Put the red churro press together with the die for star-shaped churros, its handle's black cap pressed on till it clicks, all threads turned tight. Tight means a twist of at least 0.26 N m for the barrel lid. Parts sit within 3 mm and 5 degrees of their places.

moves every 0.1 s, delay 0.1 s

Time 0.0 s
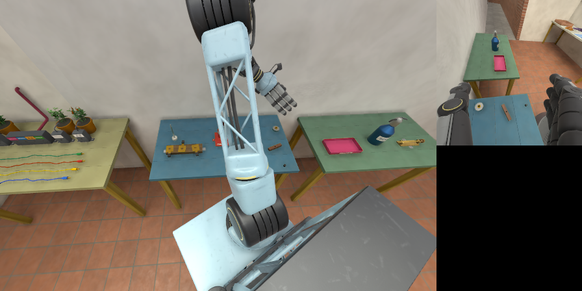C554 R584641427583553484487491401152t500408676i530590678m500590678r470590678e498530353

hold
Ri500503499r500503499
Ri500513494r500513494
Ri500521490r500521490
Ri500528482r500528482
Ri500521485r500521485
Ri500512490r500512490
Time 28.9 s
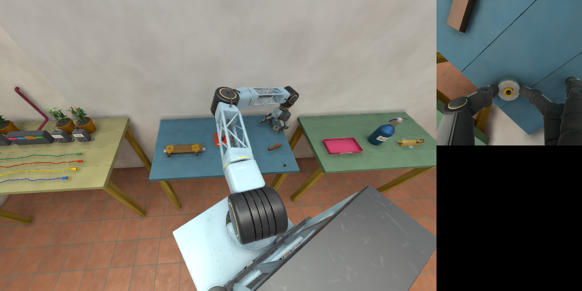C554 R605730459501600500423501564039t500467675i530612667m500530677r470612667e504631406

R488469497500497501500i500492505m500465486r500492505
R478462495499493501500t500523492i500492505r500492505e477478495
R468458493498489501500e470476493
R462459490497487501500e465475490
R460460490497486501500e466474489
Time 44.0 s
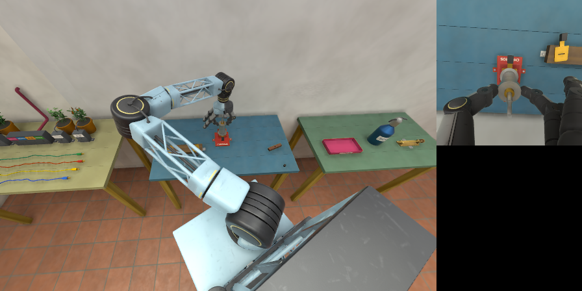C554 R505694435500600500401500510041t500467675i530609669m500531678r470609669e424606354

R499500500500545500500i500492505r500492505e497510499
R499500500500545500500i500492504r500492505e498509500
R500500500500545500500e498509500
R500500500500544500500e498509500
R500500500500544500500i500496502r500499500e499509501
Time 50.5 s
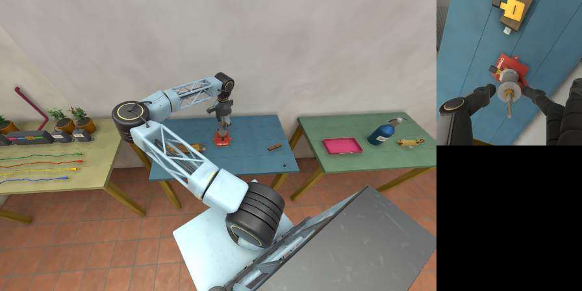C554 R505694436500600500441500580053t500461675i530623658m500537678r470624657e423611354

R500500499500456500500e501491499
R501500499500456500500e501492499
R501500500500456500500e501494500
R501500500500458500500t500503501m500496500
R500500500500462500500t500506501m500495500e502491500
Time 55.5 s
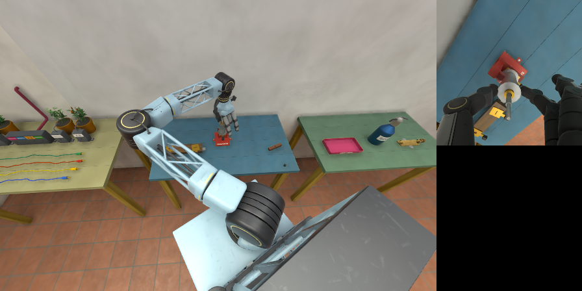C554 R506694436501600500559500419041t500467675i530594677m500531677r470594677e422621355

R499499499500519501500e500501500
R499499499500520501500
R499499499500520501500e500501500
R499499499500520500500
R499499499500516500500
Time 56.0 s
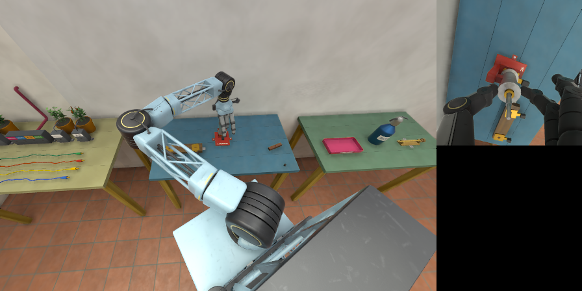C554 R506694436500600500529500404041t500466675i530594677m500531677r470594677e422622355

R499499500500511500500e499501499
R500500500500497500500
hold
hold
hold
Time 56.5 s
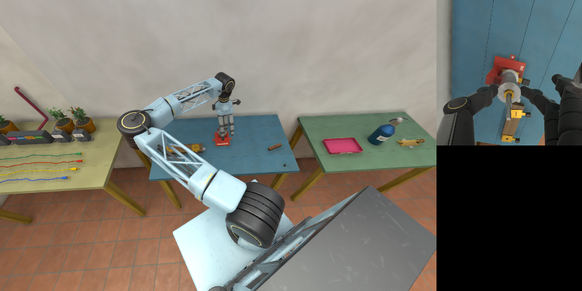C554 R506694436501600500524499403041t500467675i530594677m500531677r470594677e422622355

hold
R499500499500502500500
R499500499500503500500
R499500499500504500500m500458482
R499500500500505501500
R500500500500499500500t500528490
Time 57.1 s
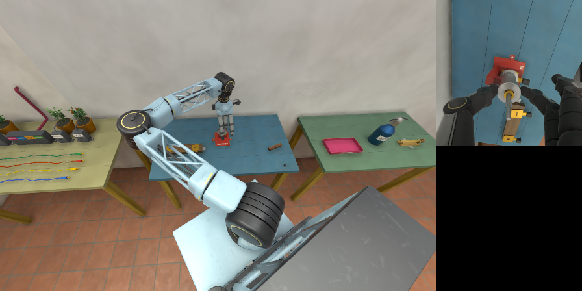C554 R506694436501600500521499402041t500466675i530594677m500531677r470594677e422622355

hold
hold
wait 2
R500500500500500500500t500519494m500471490
R500500500500499500500t500504499m500493499
Rt500499500m500500501
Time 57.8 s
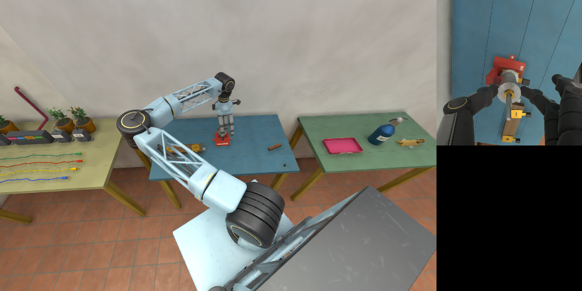C554 R506694436501600500524499403041t500466675i530594677m500531678r470594677e422622355

Rm500501500
Rt500499500
R500500500m500500499
Rt500497500m500503500
Rt500494500i500513494m500506500r500513493
Rt500492500i500517491m500507500r500517491
Rt500496500i500517490m500504500r500521487
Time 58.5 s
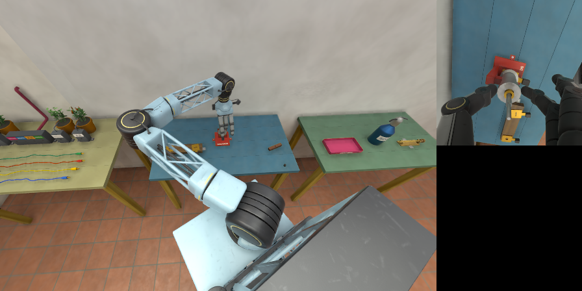C554 R506694436501600500524499403050t500462676i530596676m500535678r470596676e422622355

Rt500499500i500521484m500501500r500521485
R500492499t500505500m500495500e500499500
R501480499t500509500i500512491m500491500e500492499
R507467500t500511500m500489500e504484503
R516460500500499500500t500501500m500499500e508478507
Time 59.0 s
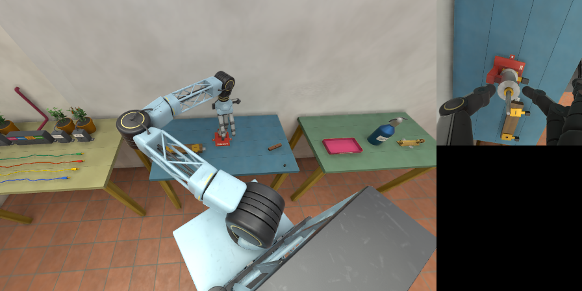C554 R506691436501600500524499403051t500461676i530623658m500536678r470624658e422621355

R523467499500492500500t500509498i500496503m500487497r500499501e512480512
R526483498500482500500t500501500i500499500m500499500r500500499e513486514
R528500499500474500500t500504500m500496500e513492515
R530509499500469500500t500503501e515495517
R532513499500466500500t500507499i500499501m500488497r500502498e516497518
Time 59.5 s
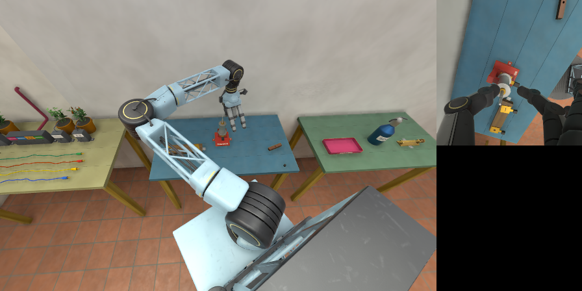C554 R517679435501600500544500410035t500469675i530623658m500527677r470622660e427613360

R531515498500465500500t500518494i500497503m500472489r500499500e515500517
R530516498500465500500t500501501i500501500m500501501r500505495e516499517
R530516498501465499500r500505496e515501516
R530515498501465499500t500492503r500510491e517501517
R531515496501466499500r500508493e516502516
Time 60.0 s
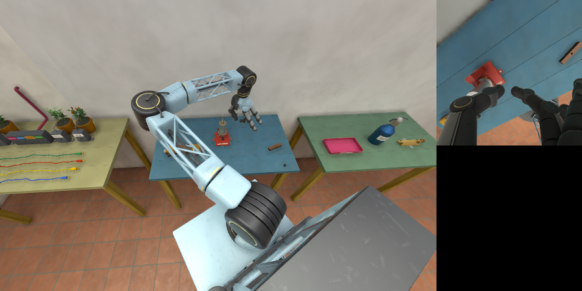C554 R532687434501600501587500451019t500476675i530625657m500518676r470618663e436611369

R531515496501466500500r500505496e518501517
R531514495502465500500e519501517
R530514495502465500500r500500499e520500517
R530514494502465500500e519500516
R530513494501466500500e521501517
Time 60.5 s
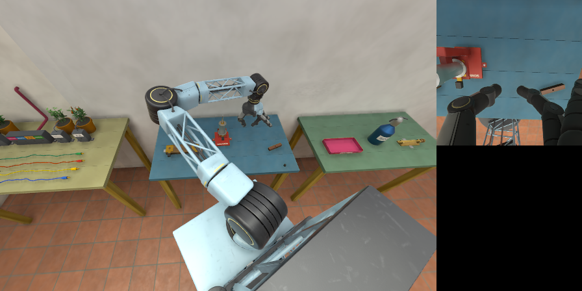C554 R549695432499600503599500516031t500472676i530625657m500526678r470624657e447611379

R531513493501466500500e524500518
R532512492502466500500r500501500e526500518
R532512491502465501500r500500501e527500518
R531511491502465501500r500500501e529501518
R531510491502465502500e530500518
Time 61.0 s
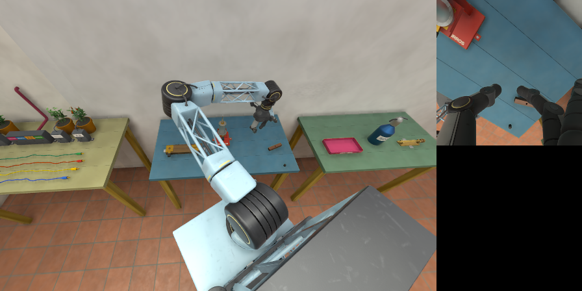C554 R565701428496600504572500569031t500472676i530625657m500526678r470625656e461612389

R531510490501465502500e533501518
R531510490501466502500e533501517
R531510490501466502500r500501499e533503516
R530510489501465503500e536505516
R531511489500465503500e536506515
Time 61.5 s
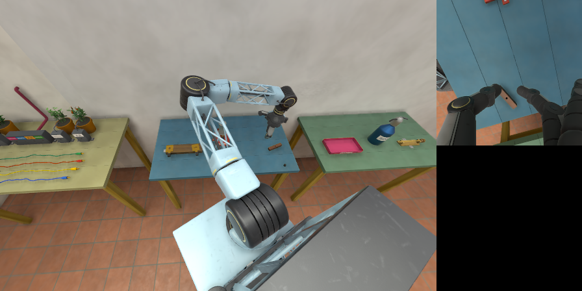C554 R580707423490599502519500598031t500472676i530625657m500526678r470623658e478613397

R530512490500466503500r500502498e534506513
R527513491500468503500e530507511
R523514492500471502500e526510509
R517515494500480501500e520512507
R511518494499490501500
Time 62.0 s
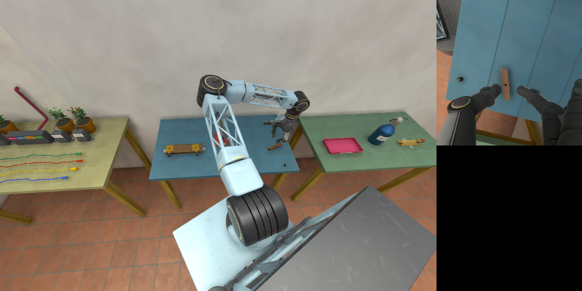C554 R593713418486599495464500593031t500472676i530625657m500526678r470623659e493617403

R506515496
hold
hold
hold
hold
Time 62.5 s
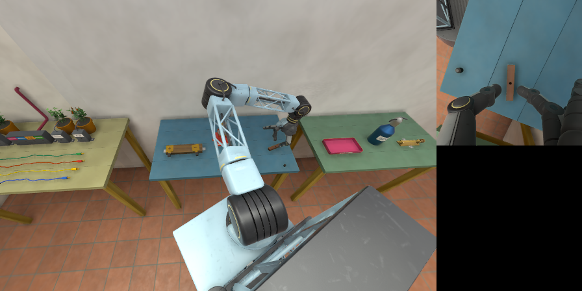C554 R595718417485599493460500592031t500472676i530625657m500526678r470623659e495619404

R499509501
R498518502501499499500e497511500
R498524502e499517501
R497522501t500502500m500498500r500502498
R498518500t500505500m500495500
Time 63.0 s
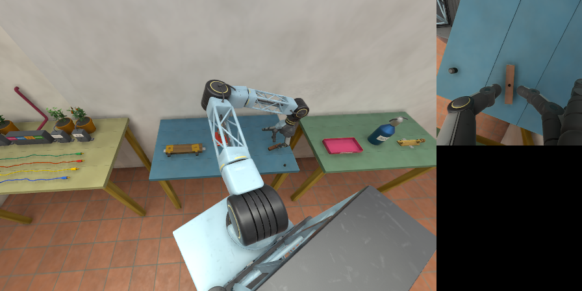C554 R595725417486599493459500591031t500472676i530625657m500526678r470623659e495624404

R499515499
Rt500505500m500495500
R500502500t500505500m500495500
Rt500505500m500495500
Rt500505500m500495500
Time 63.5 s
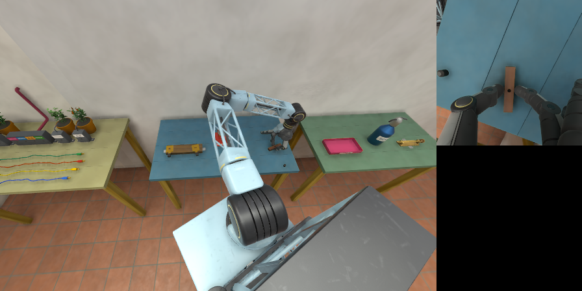C554 R594730417486599494459500591018t500478676i530625657m500520678r470622659e495626404

Rt500505498i500499501m500491497r500502498
Rt500516493i500496503m500474488r500499501
Rt500526487i500493506m500460477r500495504
Rt500529485i500492507m500457473r500492506
Ri500492506m500456473r500491507
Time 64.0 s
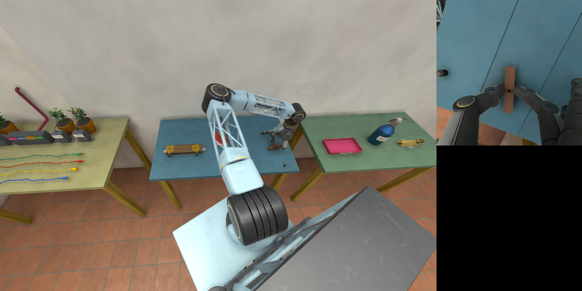C554 R594730417486599494459500591013t500481675i530619662m500517678r470617663e495626404

R498494500t500528486i500492506m500456474r500492506
R496483500i500492506r500492505e494492498
R489472499500501501500i500492505e488485496
R479465498499503501500i500492505r500496503e481479493
R468462498499504502500i500496502r500494504e471473489
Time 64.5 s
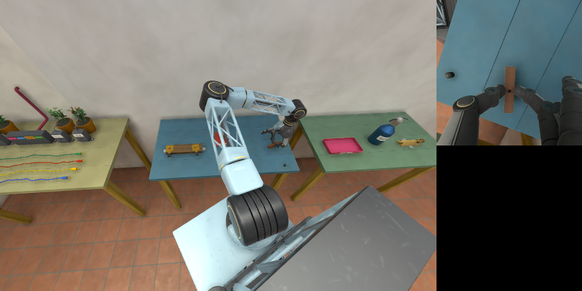C554 R590720417485599494461500592013t500481675i530606671m500517677r470607671e490620402

R460463498499505502500i500495503e467473486
R457465498499505502500i500495503r500499500e463473483
R455466497499505502500i500495503r500501499e463475481
R454467498499505502500r500501499e463476479
R454468499499505502500r500497501e463477477
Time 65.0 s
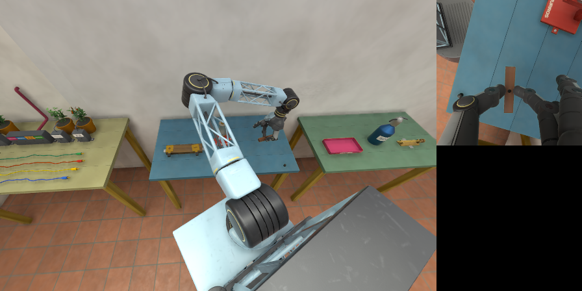C554 R569702416482598495469499595013t500481675i530601674m500517677r470604672e471607393

R454469501499505501500e464478475
R453470504499505501500r500496502e463479473
R453471506499505501500r500495502e464482472
R453472509500505500500e465483470
R453473512500506500500e467486470
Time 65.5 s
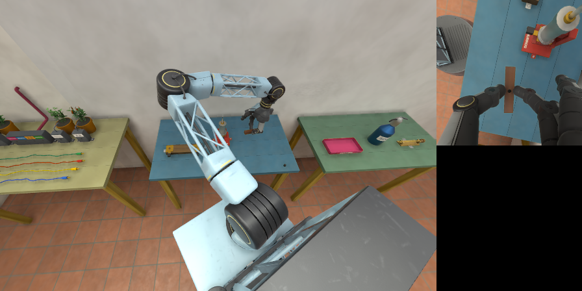C554 R548689418481598496477500597013t500481675i530600674m500517677r470598675e456598382

R452474515500506500500r500498501e470488471
R453476518500505500500e471492472
R453477520500505499500e474494473
R454479520500505499500e476495474
R456481520500506499500e479497477
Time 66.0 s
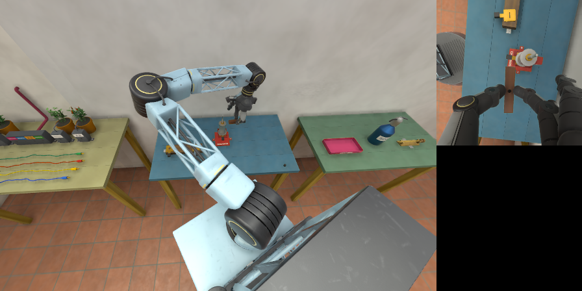C554 R524676427483599498487500599013t500481675i530600674m500517677r470595676e440593367

R461485519501505499500e483499481
R466490517501504499500e486501484
R474498513500503499500e490503489
R483505509e494505495
R491508504e496505498
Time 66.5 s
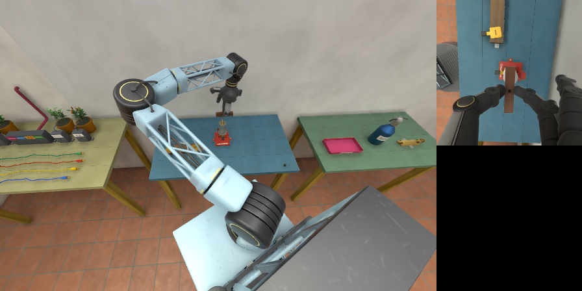C554 R506672436486599499494500600013t500481675i530600674m500517677r470595676e431594358

hold
R499501500501500501500
hold
hold
hold
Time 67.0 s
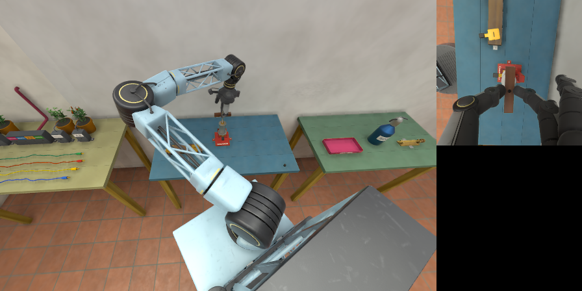C554 R505673436485599500494499600013t500481675i530600674m500517677r470595676e430595358

R501502500502501500500
R501504500503501500500
R500506499503501500500
R500506499
R500506500
R501505500
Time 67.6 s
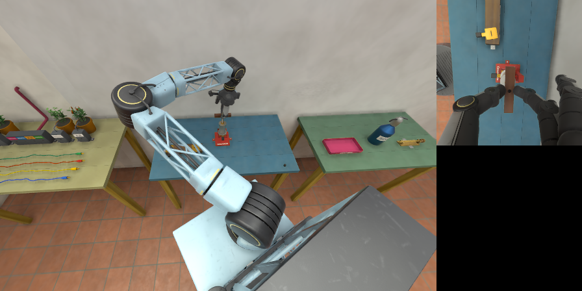C554 R505675436485599503496496600013t500481675i530600674m500517677r470595676e429595357

R500505500
R500505500e499505501
R500506500e500505502
R500506500e500505502
R500505500e499505501
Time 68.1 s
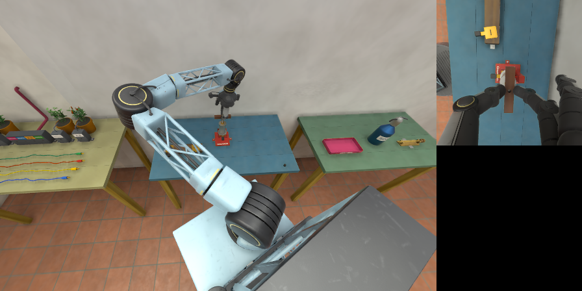C554 R505678436485599503496496600013t500481675i530600674m500517677r470595676e429597357

R500505500t500521491m500465482e500503501
R500506500t500507497m500487495e500503501
R501505500t500499500m500500501
Rm500501500
R500501500
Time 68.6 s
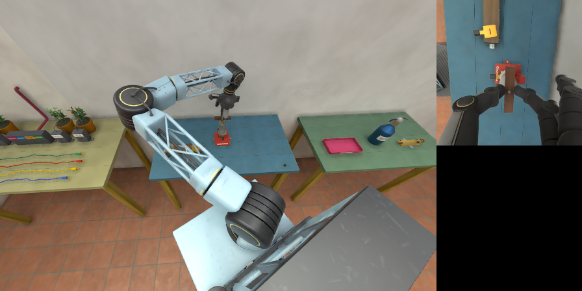C554 R505681436485599503496496600016t500480675i530600674m500519678r470595676e429598358

Rt500499500m500500499
Rt500497500m500502499
Rt500492500i500508495m500507499r500510495
Rt500487500i500514491m500512500r500517491
Rt500490500i500515490m500509500r500517490
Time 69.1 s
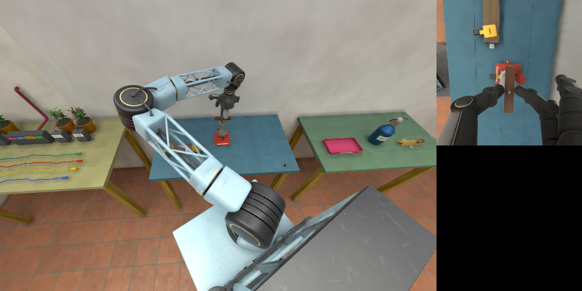C554 R505681436485599503496496600025t500475675i530603673m500523677r470599674e429599358

Rt500491502m500508502r500511493
Rt500481506i500507495m500518505r500508494
Rt500461506i500507494m500538505r500509493
Rt500448501i500508493m500547501r500511492
Rt500456497i500507494m500545496r500509493
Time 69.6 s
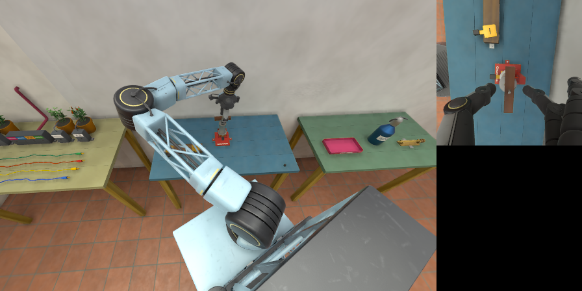C554 R505681436485599503496496600068t500454680i530618663m500546683r470616664e429598358

Rt500473495
Rt500483494m500514496
hold
Rt500494498
R503495498t500502499m500497499
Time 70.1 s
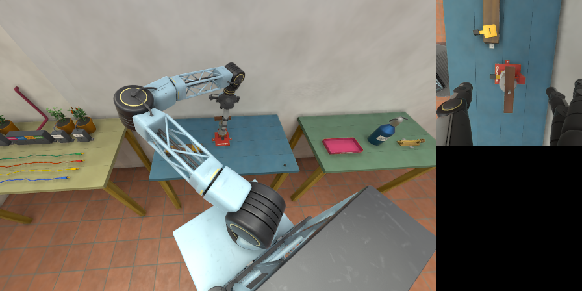C554 R505681436485599503496496600152t500408676i530625657m500590678r470625657e429598358

R509487495t500507500m500493500
R521487489t500510500m500491500e506492504
R534497481500499499500t500510500m500490500e509498510
R544510476499499498500t500510500m500490500e511504515
R548517474499499497500t500509500m500489500e514507519
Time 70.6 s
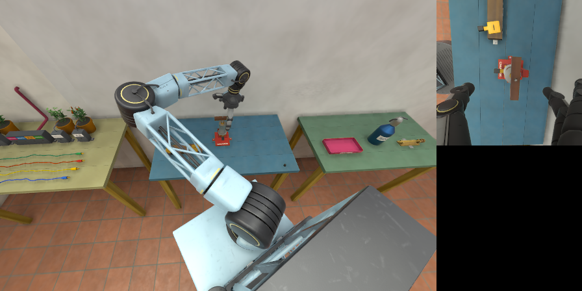C554 R515678430486599503495496600137t500418676i530625657m500579678r470625657e433596361

R549520474499499497500t500507500m500489500e515510521
R548521474499499497500t500506500m500489500e517510522
R548522474499499497500t500506499m500489500e520512524
R548522474499499497500t500507499m500489500e522513525
R548521474t500508499m500489500e524514526
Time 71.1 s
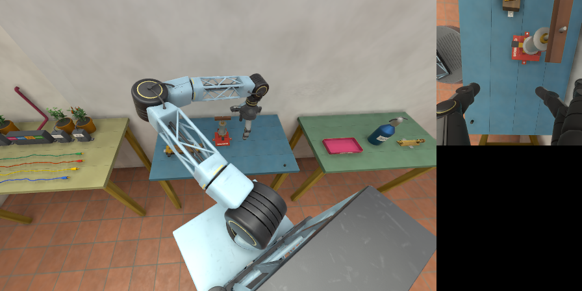C554 R539689417489599502493497600111t500428676i530625657m500563678r470625657e442601373

R548521474500499497500t500508500m500489500e527514526
R548522473499499497500t500509500m500488499e528515526
R548521474499499497500t500509500m500488494e530516526
R548521474499499497500t500509500m500488489e533517526
R548521474500499497500t500509500m500489485e534517525
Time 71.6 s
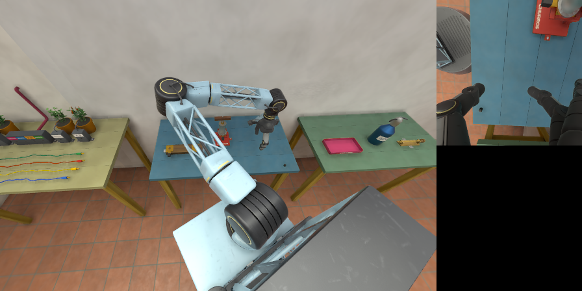C554 R561698405493600501491498600085t500438676i530625657m500547677r470625657e454607383

R548521473500499497500t500509500m500490487e537518525
R548521473500500497500t500509498m500490492e539519524
R547522474499500497500t500510494m500490497e540518522
R546522476499499497500t500511489m500494499e540519520
R542522477499499497500t500511485m500494500e539520517
